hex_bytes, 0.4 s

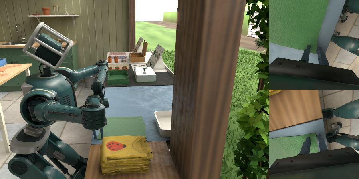R -201 641 1063, 7 100 1, -100 7 -6, 26. L -216 640 1292, 7 100 1, -100 7 -6, 26. Base. Camera 1454, 0 33 94, 100 1 0

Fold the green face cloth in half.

8047D680580D8097FCD608057D28027FD800803DBA800800800
